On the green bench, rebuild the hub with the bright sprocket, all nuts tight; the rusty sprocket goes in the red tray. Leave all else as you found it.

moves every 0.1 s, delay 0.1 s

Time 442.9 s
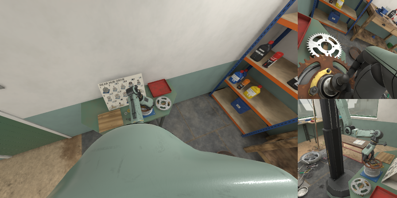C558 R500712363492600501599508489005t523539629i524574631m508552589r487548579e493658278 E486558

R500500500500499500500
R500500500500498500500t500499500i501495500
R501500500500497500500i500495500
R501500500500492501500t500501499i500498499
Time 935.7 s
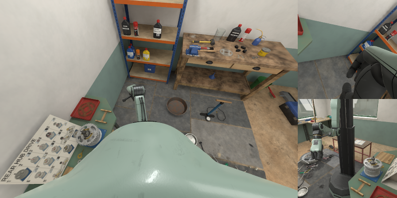C558 R469685369500600500457500590005t522539629i524574630m508552590r487549579e498662265 E497558

B500500570
B500500569
B500500568
B500500567
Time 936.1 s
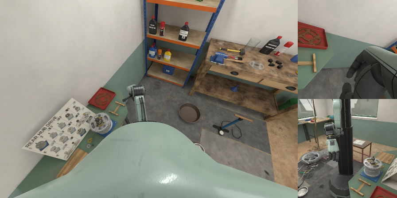C558 R469685369500600500457500590005t522539629i524574630m508552590r487549579e498662265 E497558

B500500565
B500500564
B500500561
B500500559
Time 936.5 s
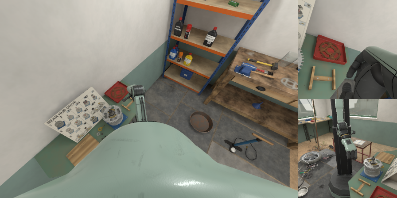C558 R469685369500600500457500590005t522539629i524574630m508552590r487549579e498662265 E497558

B500500556
B500500553
B500500549
B500500545
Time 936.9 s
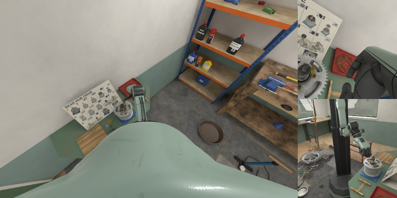C558 R469685369500600500457500590005t522539629i524574630m508552590r487549579e499662265 E497558

B500500541
R501500500 B500500536
B500500531
B500500527
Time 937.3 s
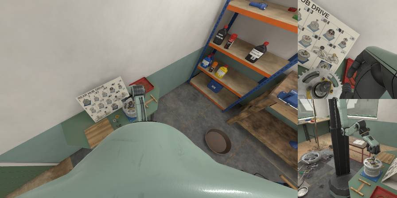C558 R469685369500600500457500590005t522539629i524574630m508552590r487549579e499662265 E497558

B500500523
B500500517
R501500500 B500500512
B500500507
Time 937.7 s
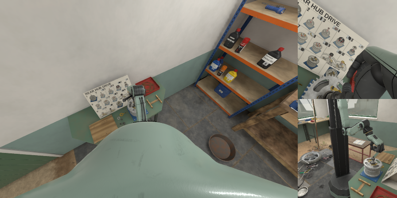C558 R470685369500600500457500590005t522539629i524574630m508552590r487549579e499662265 E497558

hold
hold
R499498499500499500500
R498497497500498500500
